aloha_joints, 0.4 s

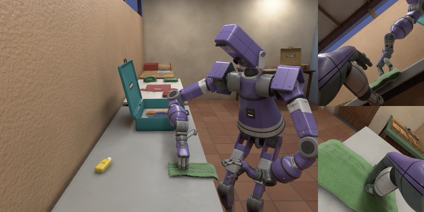R joints 74 55 -78 106 51 -35 15, 477 -140 20, 4 4 -100, 72 69 6, 0, tips 15 41 123, 21 56 125, 4 56 125, -13 52 122. L joints 61 38 -119 87 -110 -80 149, 336 26 10, 66 -69 -32, -22 23 -95, 79, tips 15 0 125, 21 -93 126, 4 -93 126, -13 -95 122. Torso joints 427. Base. Camera 1333 544 683, -67 -69 -28, -71 70 -2
[1.061, 0.662, -2.071, 1.518, -1.927, -1.401, 2.607, 0.82, 0.015, 0.000, 0.125, 0.021, -0.093, 0.126, 0.004, -0.093, 0.126, -0.013, -0.095, 0.122, 1.289, 0.966, -1.361, 1.855, 0.887, -0.611, 0.255, 0.00, 0.015, 0.041, 0.123, 0.021, 0.056, 0.125, 0.004, 0.056, 0.125, -0.013, 0.052, 0.122, 0.427, 0.000, 0.000, 0.000]

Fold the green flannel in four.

[1.061, 0.653, -2.067, 1.510, -1.923, -1.397, 2.608, 0.82, 0.015, -0.001, 0.125, 0.021, -0.094, 0.126, 0.004, -0.094, 0.126, -0.013, -0.094, 0.122, 1.295, 0.976, -1.358, 1.870, 0.896, -0.621, 0.256, 0.04, 0.016, 0.037, 0.124, 0.021, 0.057, 0.125, 0.004, 0.057, 0.125, -0.013, 0.052, 0.122, 0.427, 0.000, 0.000, 0.000]
